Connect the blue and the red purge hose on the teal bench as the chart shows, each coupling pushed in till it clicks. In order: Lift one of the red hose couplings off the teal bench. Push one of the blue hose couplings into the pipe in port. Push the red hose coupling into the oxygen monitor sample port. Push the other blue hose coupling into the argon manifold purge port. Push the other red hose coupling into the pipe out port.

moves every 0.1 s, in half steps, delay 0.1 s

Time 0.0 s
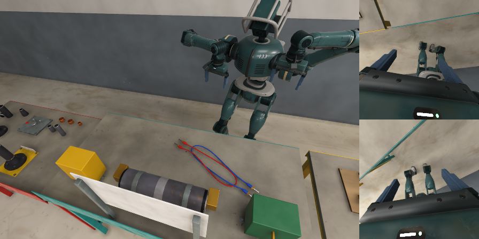C546 R536662474500600499422500562110e499619538 L613642437500600500422500562110e686598451

hold
B501499501
B503496502
B507493504
B511489506
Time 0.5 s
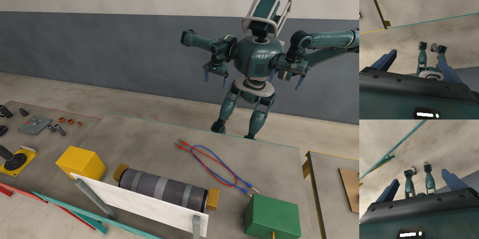C546 R535662473500600499421500562110e497619537 L611642437500600500421500562110e685598451

B514486508
B517483510
B520480512
B523476514
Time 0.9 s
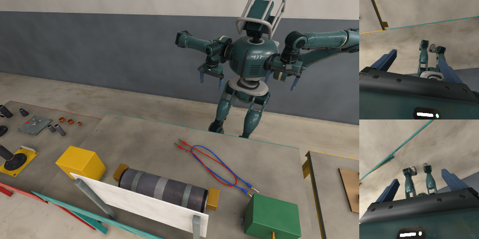C546 R528662470500600499420500560110e490619534 L605642436500600500420500560110e680598452

B525474515
B528471517
B530469518
B533467519
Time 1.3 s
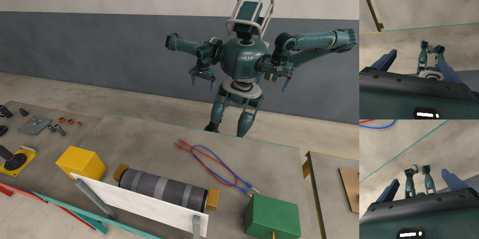C546 R513662463500600499417500555110e470619524 L592642433500600500417500555110e664598453

B534466520
B535465521
B536464522
B537463522
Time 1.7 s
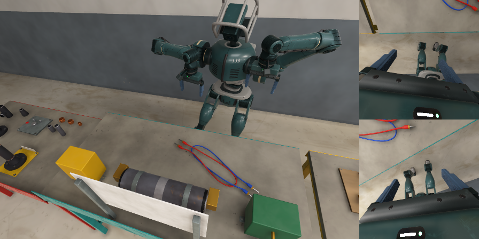C546 R497662454500600499413500550110e450619512 L578642429500600500413500550110e648598454

B537462522
B538462522
B538462522
B537463522
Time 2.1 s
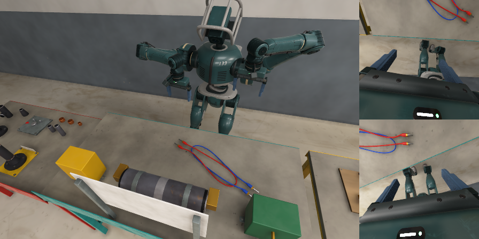C546 R482662444500600499410500544110e434619501 L564642424500600500411500545110e635598453

B535465521
B534466520
B533467520
B531468519
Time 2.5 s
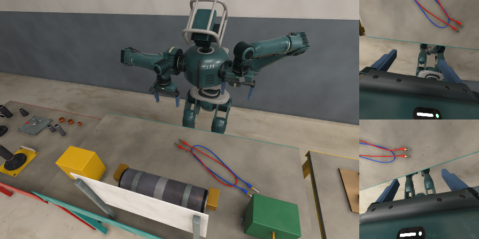C546 R465662431500600499407500538110e411619483 L548642417500600500408500538110e615598451

B529471517
B526473515
B524476514
B521479513
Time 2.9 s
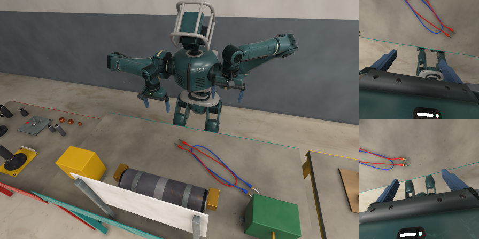C546 R453662422500600499406500533110e397619471 L537642412500600500406500534110e603598449

B518481511
B515484509
B512488507
B508492505
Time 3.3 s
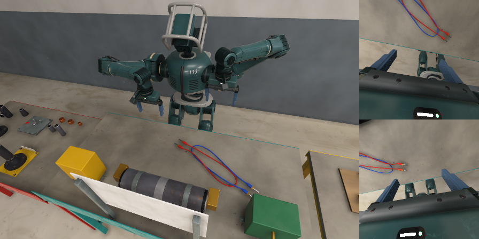C546 R447662417500600499405500531110e391619465 L532642409500600500405500531110e597598448

B504495503
hold
hold
hold
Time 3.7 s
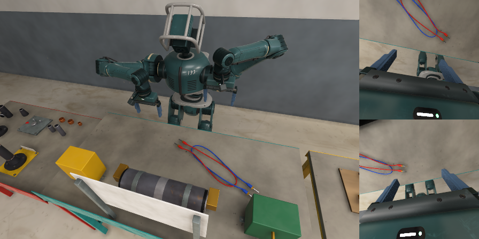C546 R446662416500600499405500530110e388619462 L530642408500600500405500530110e594598448

hold
hold
hold
L501500498
L505500497500498500500
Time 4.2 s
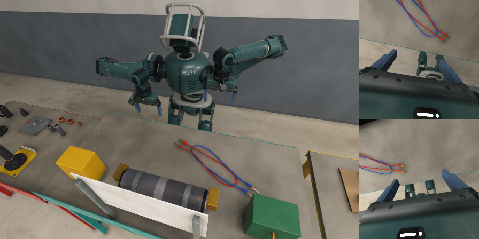C546 R446662416500600499405500530110e388619462 L531642408500600500405500530110e594598448

L511500493499494502500
L517498488498490503500
L525498484495486503500e516506515
L532498479495482503500e518506519
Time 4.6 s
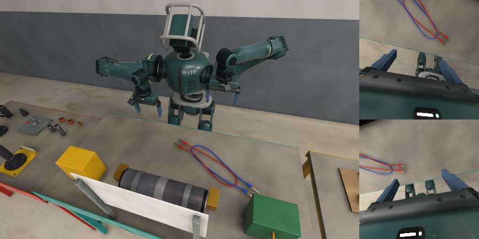C546 R446662416500600499405500530110e388619462 L533642406499600498403499525110e596599448

L540500475495478506500e524512519
L547502473495474506500e528518520
L555504472494472508500e530522524
L559508470495470509500e533526523
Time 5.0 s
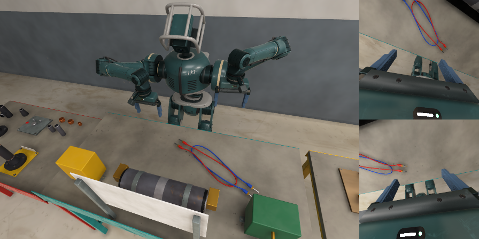C546 R446662416500600499405500530110e388619462 L544642400494600493400494505110e603603454

L565512470495468509500e534530522
L569516471495466509500e535534523
L572522470496466512500e535540523
L574530472497466513500e534544522
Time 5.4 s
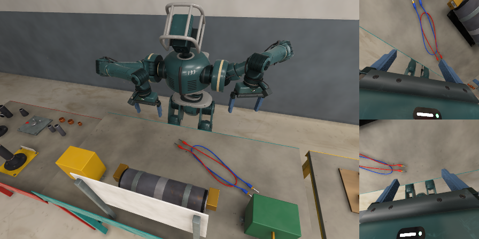C546 R446662416500600499405500530110e388619462 L558645394489599488402487483110e608609458

L572540473500464513500e532548518
L568548475503464512500e531552512
L564558474503466512500e529558508
L557566474504468511500e526560503
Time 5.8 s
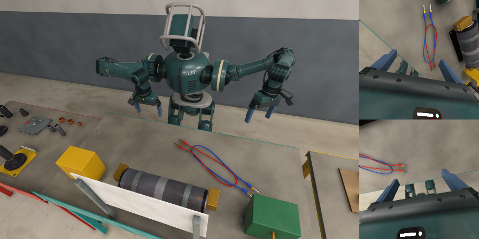C546 R446662416500600499405500530110e388619462 L573654389482597484412477458110e616620462

L546574475506470512500e521562496
L534580476507472511500e516562492
L524584476508474509500e511562483
L511586473509478507500e507564478
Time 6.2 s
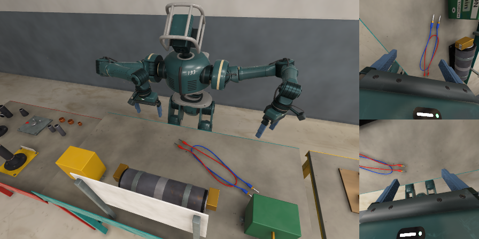C546 R446662416500600499405500530110e388619462 L583674383476596484428472436110e621637460

L498590473511482506500e502564468
L487590472510486503500e496556463
L476584473510488500500
L468580472510492497500
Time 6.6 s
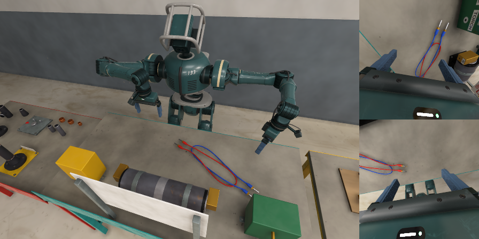C546 R446662416500600499405500530110e388619462 L581693377474596489437475426110e621649452

L461574472508494493500e483544451
L457568471505496491500e479532450
L455558470503498490500e476516450
L457550471501500486500e471510446
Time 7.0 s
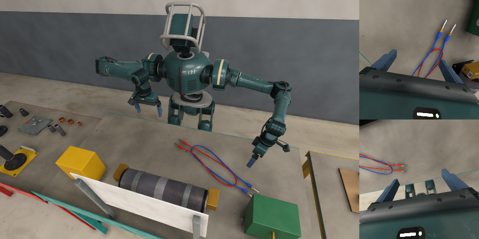C546 R446662416500600499405500530110e388618462 L573707371479598493439481423110e617656444

L460542470499502482500e468502447
L462536470496502482500e469498452
L465528470495502481500e466494453
L471520469493504479500e465488454
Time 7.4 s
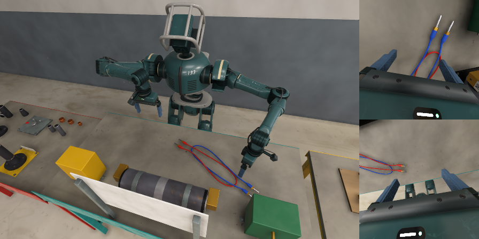C546 R446662416500600499405500530110e388619462 L564716364494599492435490424110e608657430

L478512470491504480500e467482458
L484506469491504480500e471478466
L489500468491502480500e471478469
Re500496500 L492494468488502480500e471476472
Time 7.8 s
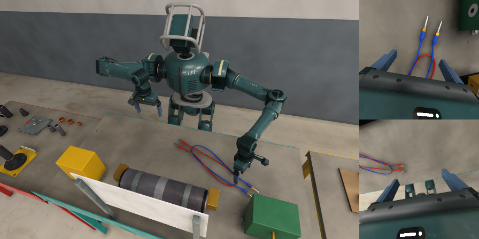C546 R446662416500600499405500530110e388619462 L560718358507599487432495427110e603654424

Re502500501 L495492471488502480500e475476477
L498488473488502483500e478476483
L501486476490502484500e478478483
L503486477490502484500e483476489
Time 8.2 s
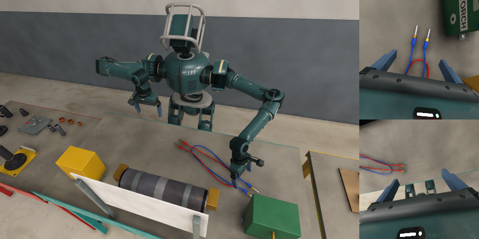C546 R446662416500600499405500530110e388618463 L559716351522595477431498428110e596647418

L503488480490502487500e485480490
L504488482492502491500e488484493
L503488487495500493500e491486495
L503492492497500495500e494490498
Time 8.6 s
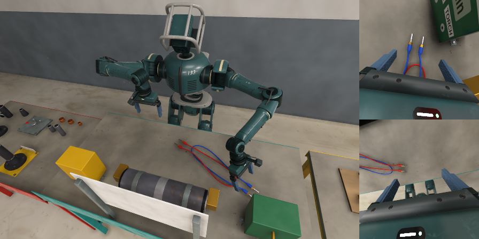C546 R446662416500600499405500530110e388618463 L560713347528592471430499429110e593644416

L502496497498500496500
hold
hold
hold
R504506501500506500460 L500500500500500500460
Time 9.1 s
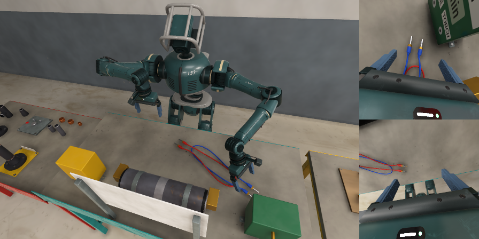C546 R446662416500600499405500530110e389619463 L560713346530591470430500429110e592643416

R510512500497512500460 L500500500500500500460
R516522500496522502460 L500500500500500500460
R520528501495530503460 L500500500500500500460
R524532501493532505460 L500502500500500500460
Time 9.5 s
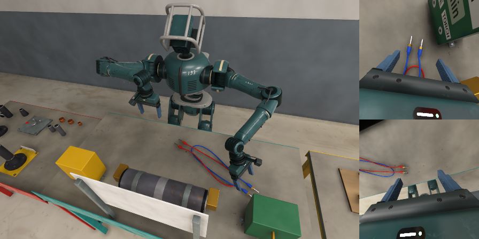C546 R449665416499600497409500542082e390619462 L560713346530591470430500429086e592643416

R526532503492534504460 L500502500500500500460
R526532503492536504463 L500500500500500500460
R524534501493536505500
R526534500495536506500
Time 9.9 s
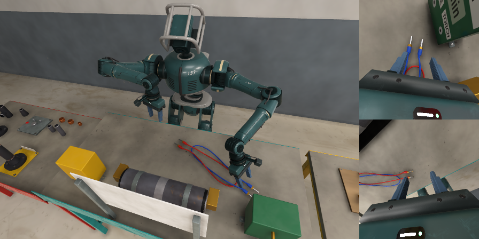C546 R454672416494600493423500564046e394617459 L560713346530591470430500429050e592643416

R527532501496536505500
R526532503495536506500
R526534503495534506500e536490480
R526534503495534506500
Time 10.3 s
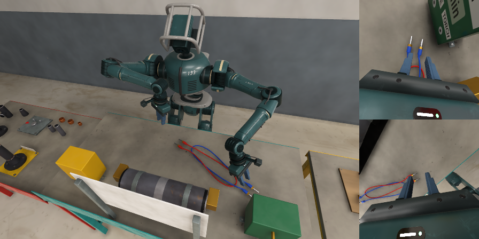C546 R459679416488599492441500581032e399617455 L560713346530591470430500429032e592643416

R524532501495536506500
R526534500497536508500
R526534500497536508500
R526532503498536506500
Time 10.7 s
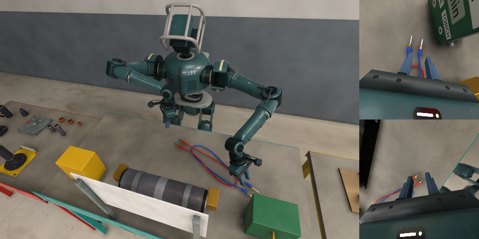C546 R465686417481598493464500593032e409616450 L560713346530591470430500429032e592642416

R526532503499534507500
R526534500498534509500
R527534501498536509500
R526532503499536507500
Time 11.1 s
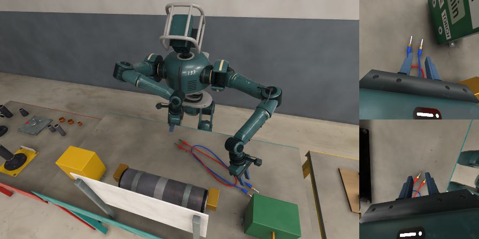C546 R471694417474596498491500600032e419618445 L560713346530591470430500429032e592642416

R526532503501536506500
R524534501502534507500
R526534500501534508500e547518486
R527532501501536508500
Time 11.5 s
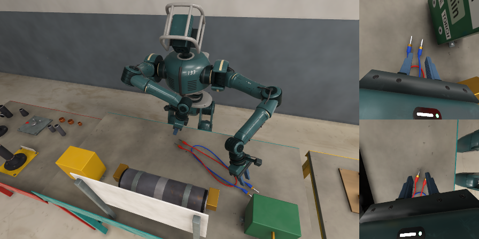C546 R477702417468595507521499598032e431623440 L560713346530591470430500429032e592642416

R527534501502536507500
R526534503502534507500
R526532503502534507500
R524532501503534505500e527542488
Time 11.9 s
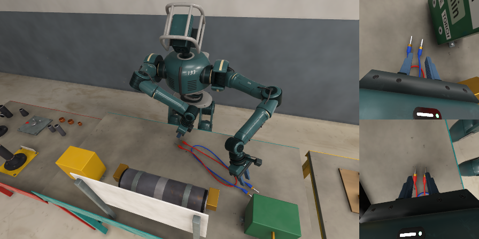C546 R483709418466592518547500588032e440630438 L560713346530591470430500429032e592642416

R523530500503530505500e517550488
R516522500502522504500
R510514500502514501500
R504506501
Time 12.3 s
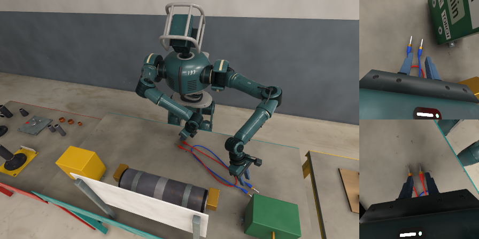C546 R487715418468591527564500577032e443637436 L560713346530591470430500429032e592642416

R502502501500502500500
R500500500
hold
hold
R500510500 L503512492
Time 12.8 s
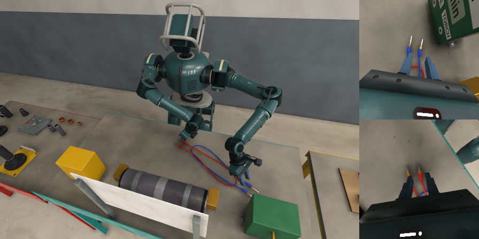C546 R488715418468591528565500576032e444638436 L560713346530591470430500429032e592642416

R499522502 L508526483
R500538503e499534494 L513544477
R500546503500498500500e495548493 L513560477
R499544502 L508562486
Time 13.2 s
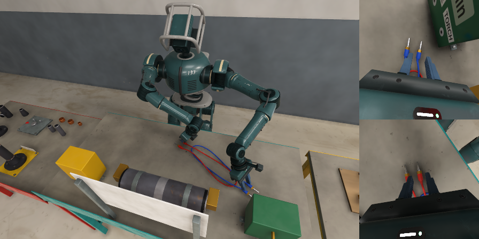C546 R488722418468591528565500576032e444641435 L562720343530591471430500429032e591645414

R499536502e500532497 L504554495499502502500
R500526500e500532497 L501538498
R500518500e497526498 L500524500
L498510499
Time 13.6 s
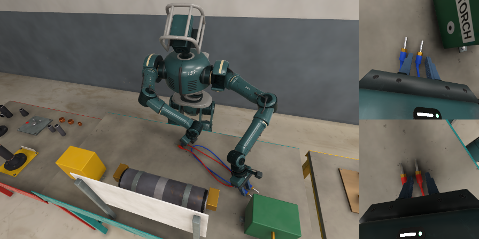C546 R487729419468591527565500576032e443651435 L563731341530591470429500429032e588650412

hold
hold
R500500500500500500468 L500500500500500500468
hold
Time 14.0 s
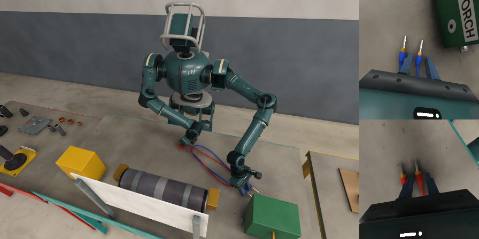C546 R487729419468591527565500576028e443651435 L563731341530591470429500429032e588649412

hold
hold
hold
hold
